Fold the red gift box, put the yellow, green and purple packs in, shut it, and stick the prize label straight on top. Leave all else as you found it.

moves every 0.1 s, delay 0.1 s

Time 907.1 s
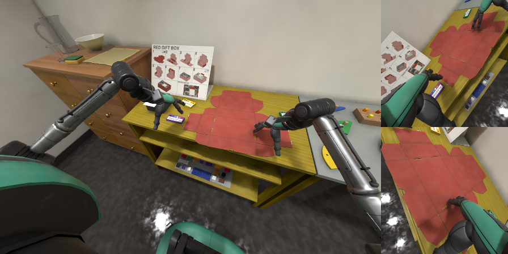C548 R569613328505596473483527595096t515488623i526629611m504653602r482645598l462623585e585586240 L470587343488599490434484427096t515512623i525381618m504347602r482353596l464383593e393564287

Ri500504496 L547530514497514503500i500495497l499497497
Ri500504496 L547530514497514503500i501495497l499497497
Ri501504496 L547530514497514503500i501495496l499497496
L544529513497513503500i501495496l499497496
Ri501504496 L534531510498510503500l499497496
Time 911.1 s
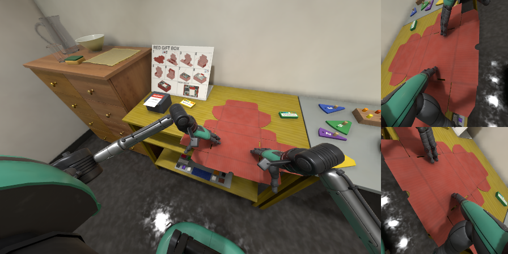C547 R558620299502597476495524597096t515488623i527643597m505656599r481646595l462623585e587594212 L497621330477597492409476465096t515512623i527357597m502344598r482353596l461375583e411580291

R499499498m505496504 L498499500i500497496m502507509
R498490498m502498502 L499490500i500499499m505505507
R497483497498497501500m497496504 L502485501498501503500m507504506
R496482493500494501500m493497503 L506484502499504501500m508505506
R493489487502490501500m495499501 L510489505499509499500m501500500
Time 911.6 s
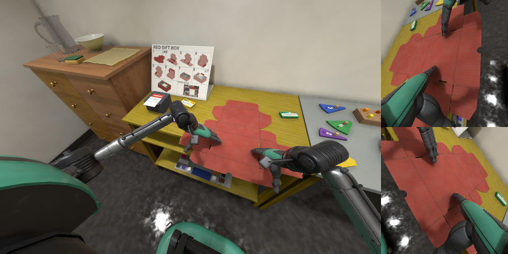C548 R558617298502597474494526596096t515488623i527643597m509653602r482645598l462623585e587594213 L497617330475596491410474466096t515512623i527354594m506348605r482353596l461375583e412579292

R490496482504486501500m498501499 L513496508500515498500m497497496
R487501479505483502500 L516502511500518497500
R486503479506481502500m500501499 L517503512500519496500m497496495
R484505479507482503500 L519504513500518496500m499496495
R481507480509484504500 L520504512501518496500m499496495
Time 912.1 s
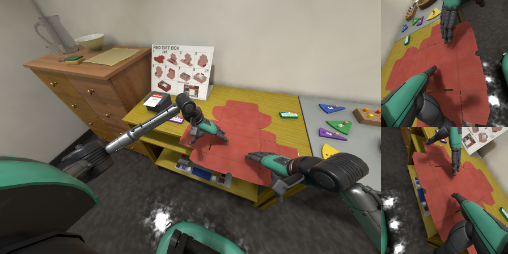C548 R553615290505598483470518594096t515488623i527643597m504653602r482645597l462623585e591592204 L504616335477597496403477490096t515512623i527354594m505349606r482353596l461375583e419579297

R477511480511486505500 L521504512501519496500m500496495
R473514480512487507500 L522504513501519496500m500496495
R470517480513489508500 L520506512500516496500m500496495
R469519481514490509500 L515508509500512497500m500496495
R471525482514492509500 L509512505501507499500
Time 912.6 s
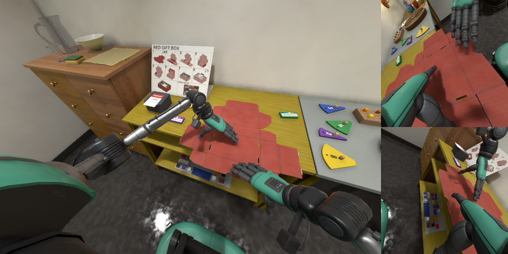C548 R542620282500600500448500586096t515488623i527643597m504653602r482645598l462623585e591588186 L514617341483599503403483519096t515512623i527354594m504346602r482353595l461375583e432579302

R474535483514496510500 L503515502501503500500m500499499
R481541488513499509500 L500517500501501501500
R491541497509500507500e493499489 L498518500501500502500
R500531511505500504500e497507507 L497517500501500503500m499500500
R505517524e500512519 L497516500m499500500
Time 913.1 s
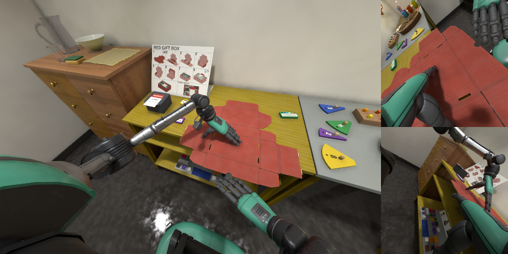C547 R529637276483596524443471577096t515488623i527643597m504653602r482645598l462623585e588584173 L518623343485599505405484527096t515514622i527354594m505342596r482353596l461375583e435580302

R506501528501501501500 L497516500m499500500
R504487522500503500500
R502478514500504500500 Lm499501502r500498497
R500473510501503501500l498501499 Lr500496495
R502471510l497501499
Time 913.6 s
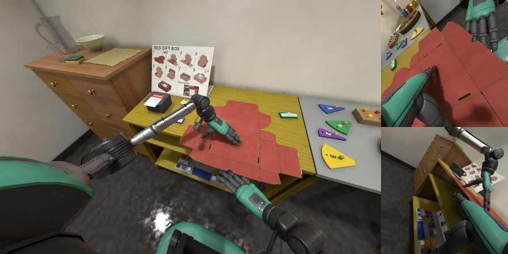C547 R531638285483595526446469578096t515488623i527643597m504653602r482645598l462622586e587589179 L518624344485599507405484527096t515514622i527354594m505341595r482353595l461375583e435580303

R504470512500500499500l498502498
R507471516498500498500l498503496
R509472520496500497500l499505493
R511476523495500496500l500503496
R511482526494500495500
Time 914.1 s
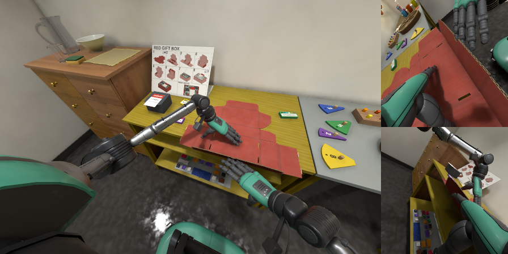C547 R533625291484596523446472580096t515488623i527643597m504653602r482645598l464620589e588590185 L518624344485599507405484527096t515515622i527354594m505341595r482350590l461375583e436580303

R511489526493500495500l497503497
R511493526492500495500r498502498l495502497
R511498524491501494500r496503496l493502497
R509502521491501495500r494504495l495502497
R507503517493501496500r491504494l499502496
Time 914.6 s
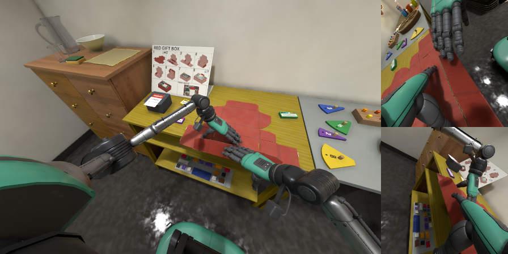C547 R538619301493599511444487581096t515488623i527643597m504653602r485644598l461622587e589594203 L518624344485599507405484527096t515515622i527354594m505341595r482350590l461375583e436580303

R505504511r490502496l502503496
R503501503498501498500r490500498
R500497495r490500500
R499488490497501499500r492497503
R502479488496501499500r496496505l499503496
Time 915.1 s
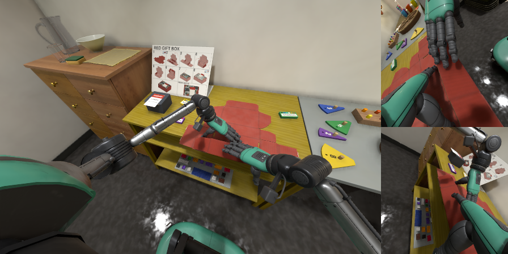C547 R539618304497600506443493582096t515488623i527643597m504653602r479646596l461624585e589594209 L518624344485599507405484527096t515514622i527354594m504341595r482350590l461375583e436580303

R506470490494501497500r501495505
R508465491492501496500r506497504l500502498
R507470495493501496500m499501499r506501499e503496521
R504484498r504503497l501499501
Rr501503497l500498502
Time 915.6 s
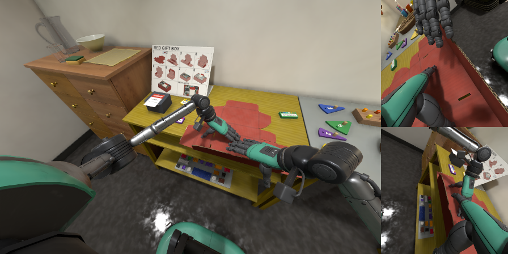C547 R541605298502600499443502582096t515488623i527643597m504653602r480641601l461626582e592591214 L518624344485599507405484527096t515515622i527354594m505341595r482350590l461375583e435580303

Rr500502498l500498503
hold
hold
R501501502l500500499
R502502503l500501498
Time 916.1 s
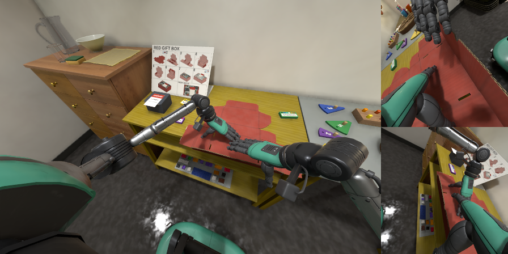C547 R541603297503600497444504583096t515488623i527643597m504654601r482645598l461624585e591591215 L518624344485599507405484527096t515515622i527354594m505341595r482350590l461375583e435580303

R502502504l499502497
Rl499503496
hold
hold
R521495498502499502500t500505501i497478519m500468521r505465522l507488513 L498512500
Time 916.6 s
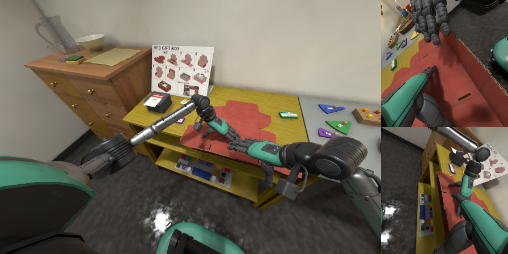C547 R541603298503600497444504583096t515488623i527643597m504654601r482645598l461625583e591591215 L518624344485599507405484527096t515515622i527354594m505341595r482350590l461375583e435580303

R542490495504497503500t500511502i494445529m500443524r505452524l511472523 L499508499
R554486492506496504500t500514501i495447524m500447517r504457517l510473521 L500504499
R553486493506496505500t500511501i497464510m500471504r501479504e517484467 L501501499m500505507r501505507
R549488498506496505500i499483501m500489500r500488501l501493503e510488476 L501497499m500507509
R544490505506496505500t500502499i500494500m500490500r500488500l500491503 L501493499
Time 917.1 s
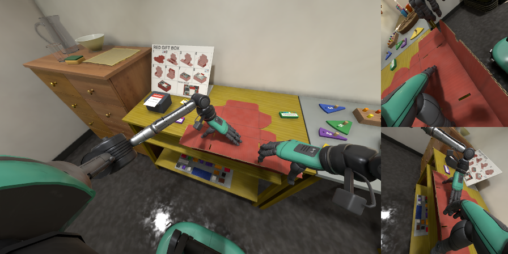C548 R559598295498600504440495580076t515501625i521589625m504596625r487596621l472597606e599585202 L518623343484599506405483527096t515514622i527354594m505342596r482350592l461375583e435579302

R539492514507497506500t500502498i500495500m500488500r500488500l500490502 L500491495499498499500m499504505
R533494521509497508500t500506499m500489500r500495500l500491501 L499490490498495495500m499503503
R527495530510497509500t500509499m500495500r500496500l500495500 L498490484498492490500m500501500
R522497537511497509500t500504500m500497500 L498491480498491487500m500500499
R520498541511498509500t500504500l500499500 L497492478497490485500
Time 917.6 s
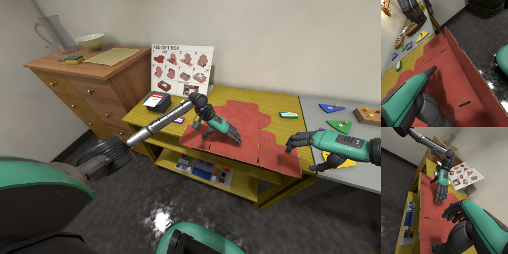C548 R577594303485597517437477574057t515509624i521580625m504582625r487583622l473584609e600584202 L518618339491600503403490522096t515513623i527354594m504348604r483354597l461375583e431581300

R519500542511498509500t500503500i500498500m500498500r500499500 L497492478497490485500m500499499
R519501541511498509500t500502500i500501500 L497494481497491487500
R517504539512497509500i500501500 L498499485498494490500
R515508536512497508500i500501500 L499504491501497493500
R512512534512498507500 L499508495505499496500
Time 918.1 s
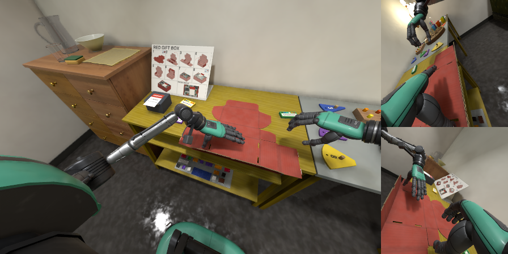C548 R586593324468588534439453564052t515513624i521580625m504580625r487581622l473583609e596586218 L518615329514599500401514507096t515513623i527354594m504347602r483354597l461375583e418585289

R509515530512498506500 L498508497510500496500
R507518527512498506500 L498507495514500495500
R505520522511499505500 L497506494517500493500
R503521517509499505500 L498506494518500493500
R500522511506500504500 L498507494518500493500
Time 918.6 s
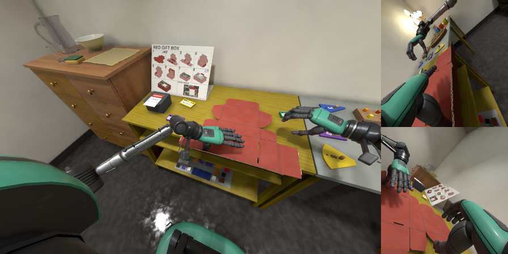C548 R590600340456575549443434550052t515513624i521580625m504580625r487581622l473583609e590586233 L517618327523596518403521509096t515513623i527354594m504347602r483354597l461375583e411587282

R498523507504500503500 L498506495516500494500
R497524503503500502500 L498505497510500496500
R495523502502500502500 L499502499
R490516504
R484508507
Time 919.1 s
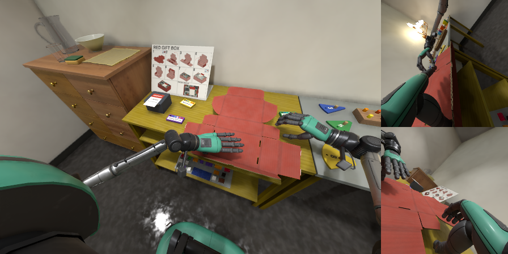C548 R589611343451568554447427544052t515513624i521580625m504580625r487581622l473583609e586586239 L517620326530588538405527514096t515512623i527354594m504347602r483354597l461375583e405587275

R480503508501500500500
R479503508
R485502506500500500500
R491501503
R497500501 L501498502494500502500
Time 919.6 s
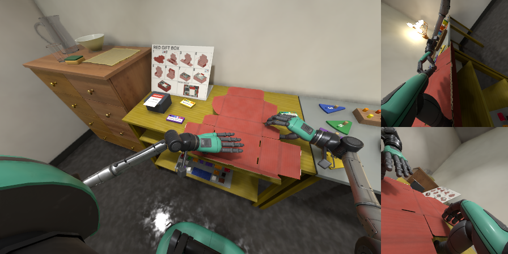C548 R580614347451567555448427543052t515513624i521580625m504580625r487581622l473583609e581588240 L517620326530588537405527514096t515512623i527354594m504347602r483354597l461375583e405587275

L502496504487500505500
L503494505483500506500
L502494505483500506500
L502494505483500506500
L502493505483501507500
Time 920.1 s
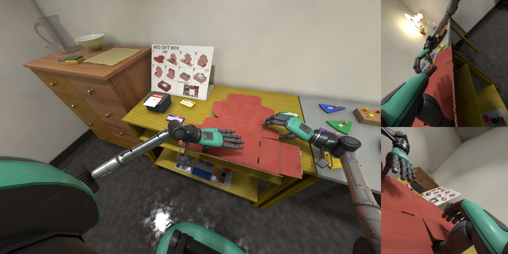C548 R579614347451568555448427543052t515513624i521580625m504580625r487581622l473583609e581588240 L517619327523595519403522509096t515512623i527354594m504347602r483354597l461375583e410586281

L502491505487501506500
R500500500 L502489506491502506500
L501494510497506508500
L501499514501510510500
L501503516502512512500
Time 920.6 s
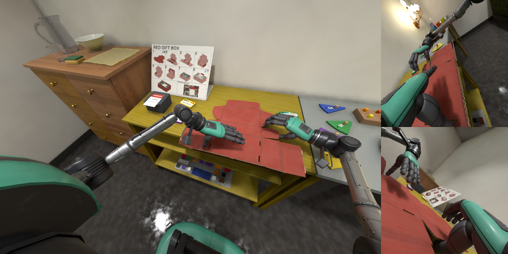C548 R579614347451568555448427543052t515513624i521580625m504580625r487581622l473583609e581588240 L518615330512599500401512510096t515512623i527354594m504347602r483354597l461375583e419584291

L500504517503513513500
L500505517503513513500
L500506516503513512500
L499507512502509509500
L499510507502505505500
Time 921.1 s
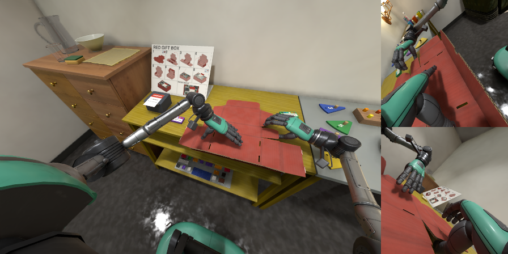C548 R579614347451568555448427543052t515513624i521580625m504580625r487581622l473583609e581588240 L517617338491599503406490531096t515512623i527354594m504347602r483354597l461375583e431579301

L499514503501502503500
L499516501501501502500
L498517500501500502500m501500501
R499498500 L498517500501500503500m501502503
R495490503497499497500t500501500 L498515499m501505506
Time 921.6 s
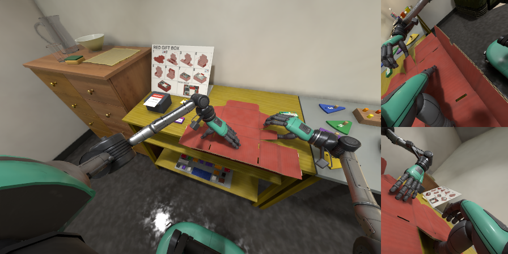C548 R579614347451568555448427543052t515513624i521580625m504580625r487581622l473583609e581588240 L517623341486599506408485536096t515513623i527354594m504344598r483354597l461375583e434579302

R491482506493498493500t500501500 Lm500509510
R485479510490496489500 Lm499510511
R479482511489495488500t500502500 Lm498510511
R475488513488494487500 Lm498510511
R474493513489494486500t500503500 Lm498510511
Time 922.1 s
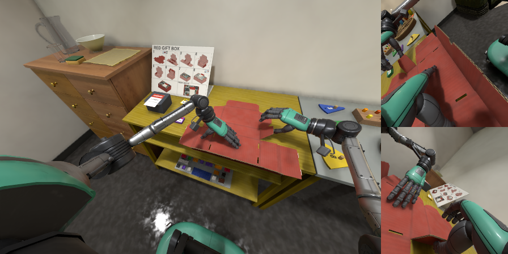C547 R574607350458579544437440548053t515512624i521580625m504580625r487581622l473583609e583586242 L517623341487599507408486536096t515514622i527354594m505344599r483354597l461375583e434579303

R474500513489494486500
R474505512489495486500t500504500
R476510511489496485500
R479513510489496484500
R481515509490497485500
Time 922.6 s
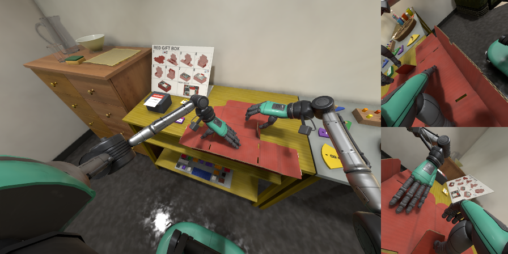C547 R561608355477594524420467551052t515513624i521580625m504580625r487581622l473583609e582579252 L517623341487599507408486536096t515515622i527354594m504345600r483354597l461375583e434579303

R485515508491498486500t501503500
R492510505494499491500
R501502502497499496500t501503500
R512495496498497496500
R520490493497495494500
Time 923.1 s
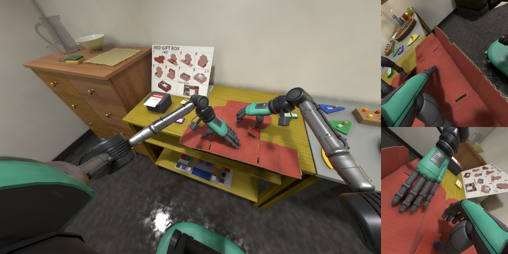C547 R556613356495599511414490551051t515514625i521580625m504580625r487581622l473583609e578573259 L517623341487599507408486536096t515515622i527354594m504345600r483354597l461375583e434579302

R527489491495494492500
R530492491494494491500t501499500
R533497490493495490500t500498500
R532501492493495490500
R522502495495497493500t500498500
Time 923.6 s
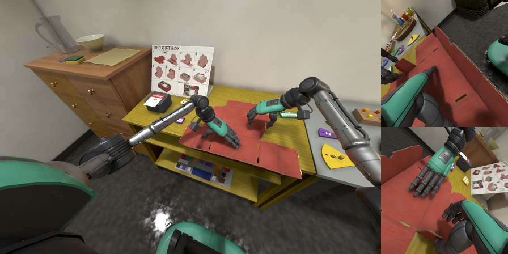C547 R569609351508600504410506542050t515515624i521580625m504580625r487581622l473583609e583568260 L517623341487599507408486536096t515515622i527354594m504345600r483354597l461375583e434579303

hold
R502501501t500499500
hold
hold
Rt502515500i500493501m500512501r500513500l502502500
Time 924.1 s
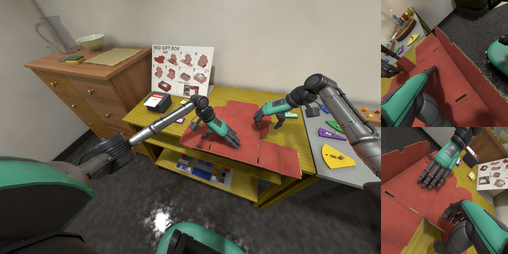C547 R575609350515599500409513540051t515514624i521580625m504580625r487581622l473583609e584565261 L517623341487599507408486536096t515515622i527354594m504345600r483354597l461375583e434579303

Rt501516501i502492501m500513501r501513500l502510497
Rt501516501i502490500m500513501r501513499l501510497
Rt501517499i501489499m500513500r500509499l500509497
Rt502515498i499489498m500513499
Ri499490498m500510499r500504500
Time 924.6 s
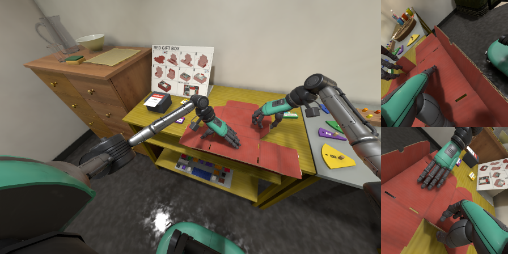C547 R575609350515599500409513540032t517535625i523567626m504599626r488598621l474594606e584565261 L517623341487599507408486536096t515515622i527354594m504345600r483354597l461375583e434579303

Ri499490498r500503501l499502500
Ri499491498r500503501
Ri499491498r500504500l499502500
Rt500504498i499490497r500505500l500503499
Rt499503498l500504499
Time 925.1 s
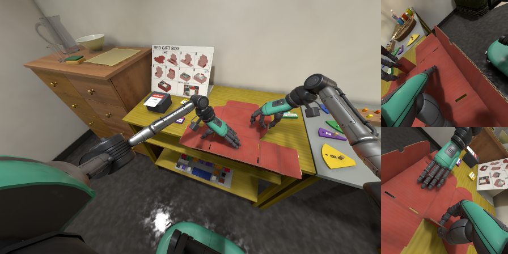C547 R575609350515599500409513540025t518541624i521556624m504606626r488604622l473597605e584565261 L517623341487599507408486536096t515515622i527354594m504345600r483354597l461375583e434579303

Rt498504498l499504498
Rt498506497l499504498
Rt498510496l499504498
R500501501t499513495
R499500499
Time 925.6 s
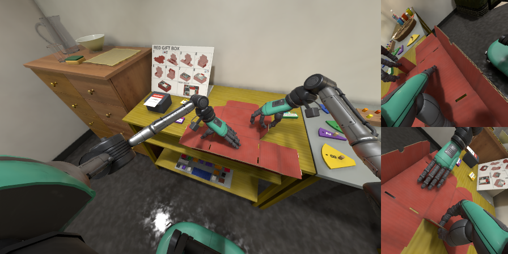C547 R575609349514599500409513540025t517540623i521554624m504606626r488607622l472603603e584565261 L517623341487599507408486536096t515515622i527354594m504345600r483354597l461375583e434579302

R498499497500499499500
R496496493500499497500t499507498
R494494489500500495500t500512496
R492494487500500494500t500515494e511507487
R492495485500499493500
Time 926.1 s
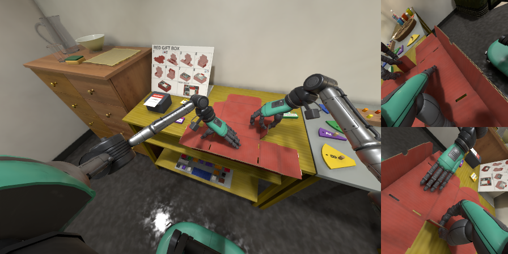C547 R573607346519598501410517540024t516542623i521556624m504606626r488607622l472604602e586568258 L517623341487599506408486536096t515515622i527354594m504345600r483354597l461375583e434579302

R491497484499499493500
R491499484499499494500
R490502484499499494500
R491505483500499494500
R491508484500499494500
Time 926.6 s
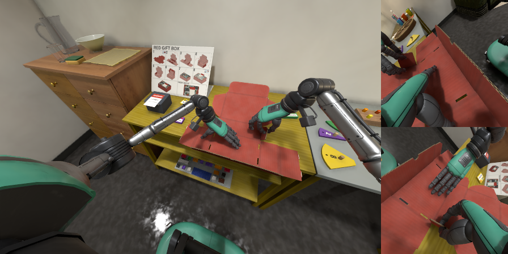C547 R569606338531595502412527539023t516543623i521558625m504606626r488607622l472604602e590571252 L517623341487599507408486536096t515514622i527354594m506345599r483354597l461375583e434579302

R491511484499499494500
R492514486499499494500 L497515500
R492516487499499493500
R494518488499499493500
R495520490499500494500
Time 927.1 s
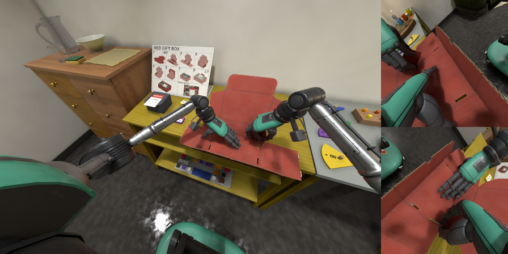C547 R566609332541591505415536539023t517543623i521557624m504606626r488607622l472604602e593575247 L517623341487599507408486536096t514514622i527354594m505345599r483354597l461375583e435579303

R498521494499500496500
R500521497
R502521500
R504518502
R504515503498500499500
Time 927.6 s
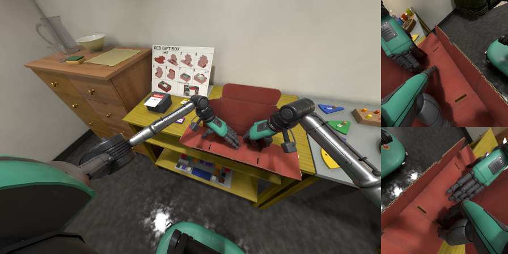C547 R564615329545589506417540539024t518541623i521554623m504605626r488607622l472604602e593578244 L517623342487599507408486536096t514514622i527354594m504345599r483354597l461375583e435580303

Rt496508498m500502500
Rt497513495m500503500
Rt496516494m500505499
Rt496518493m500508499
R505512503497499496500t496520492
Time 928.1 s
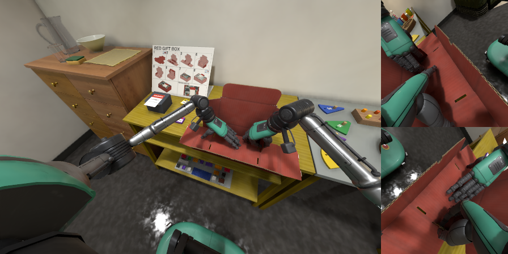C547 R564615329545589506417539539024t517539624i521553623m504604625r488607622l472604602e593578244 L517623342487599507408486536096t513514622i527354594m504344599r483354597l461375583e435580303

R504511504496497493500t496522491m500508499
R503510505495496492500
R503510506494497492500t494506498m501501501
R504510505495498493500t494509496m502502502
R504511504m502501502
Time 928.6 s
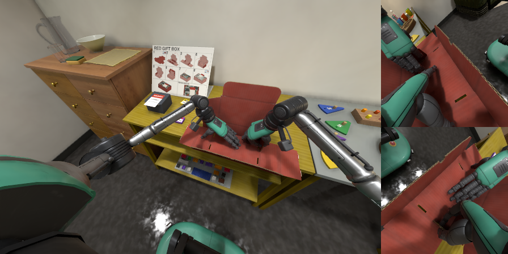C547 R564614330551586505418547534025t516538624i521554623m504605625r488607622l472604602e592577247 L517623342487599507408486536096t513514622i527354594m504344599r483354597l461375583e435580303

Rt494513495m502502501
Rt495517494m502504501
Rt496521492m502506500
L498503501t502492502i496528524m500549526r505544524l509518518
L500482500t502487502i494551532m500560526r505550524l511529524
L498469500499496505500t501486502i495550525m500558523
